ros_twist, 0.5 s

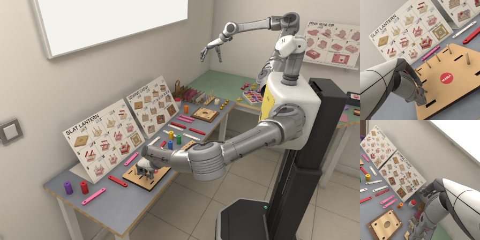R 413 -534 1217, 0 0 -100, 100 0 0, 104, tips 9 -10 133, 25 112 135, 7 113 135, -11 113 131. L 673 217 844, 9 -4 -99, -92 37 -10, 0, tips 18 -39 122, 19 -59 124, 7 -48 68, -12 -44 64. Base. Camera 384 1064 1720, 12 -84 -52, -99 -16 2

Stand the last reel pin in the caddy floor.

right_twist: {linear: {x: 0.000, y: 0.000, z: 0.000}, angular: {x: 0.00, y: 0.00, z: 0.00}}
right_gripper: {position: 0.104}
right_thumb: {thumb_x: 0.000, thumb_y: 0.000, thumb_z: 0.000}
right_index: {index_x: 0.000, index_y: 0.000, index_z: 0.000}
right_middle: {middle_x: 0.000, middle_y: 0.000, middle_z: 0.000}
right_ring: {ring_x: 0.000, ring_y: 0.000, ring_z: 0.000}
left_twist: {linear: {x: 0.000, y: 0.000, z: 0.000}, angular: {x: 0.00, y: 0.00, z: 0.00}}
left_gripper: {position: 0.006}
left_thumb: {thumb_x: -0.003, thumb_y: 0.012, thumb_z: 0.001}
left_index: {index_x: -0.002, index_y: -0.013, index_z: 0.001}
left_middle: {middle_x: 0.000, middle_y: 0.002, middle_z: 0.012}
left_ring: {ring_x: 0.000, ring_y: 0.001, ring_z: 0.007}
cmd_vel: {linear: {x: 0.000, y: 0.000}, angular: {z: 0.000}}
